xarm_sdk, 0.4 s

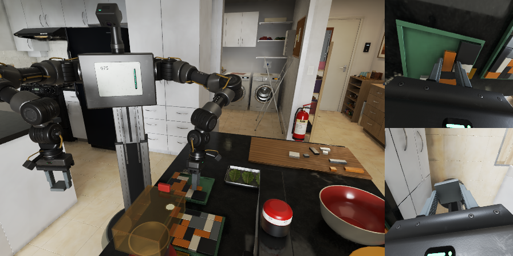R 521 -209 1012, 0 0 -100, -25 -97 0, 51. L 534 305 941, 18 -10 -98, 86 -47 20, 30. Base. Camera 1272 143 1496, -91 18 -36, 20 98 0
right.set_servo_cartesian([520.9, -208.7, 1012.1, 180.0, 0.1, -14.4])
right.set_gripper_position(394)
left.set_servo_cartesian([534.0, 304.9, 940.9, 168.2, 0.0, 61.0])
left.set_gripper_position(231)
base.move(0.0, 0.0, 0.0)

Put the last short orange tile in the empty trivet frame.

right.set_servo_cartesian([520.5, -208.2, 1012.8, 180.0, 0.1, -14.4])
right.set_gripper_position(362)
left.set_servo_cartesian([537.1, 303.2, 941.1, 168.2, 0.0, 61.0])
base.move(0.1, 0.0, 0.0)
